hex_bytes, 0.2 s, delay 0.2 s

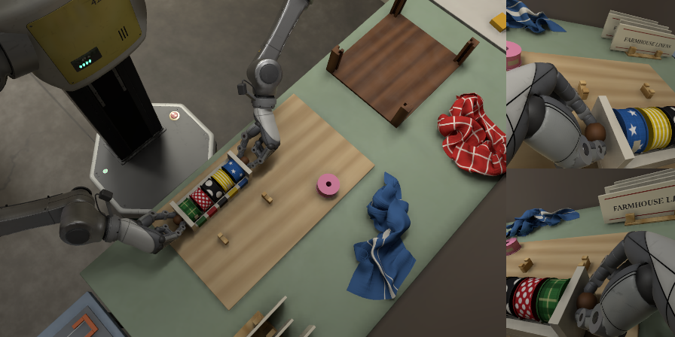R -190 1035 243, 57 63 52, 69 -3 -72, 8, tips 16 33 133, 18 68 134, 7 47 73, -11 44 65. L -15 1036 411, -58 65 -49, -69 -7 72, 9, tips 16 -33 134, 16 -69 135, 7 -47 73, -11 -44 65. Base. Camera 1093, 0 94 35, 100 0 0

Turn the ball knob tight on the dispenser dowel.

7FE80B8049387FE962FFF8008008008008008008008017DC8008087F38068057F993D806975FFF7FF8027F48008008008017FF7E98007FD7E8800800800
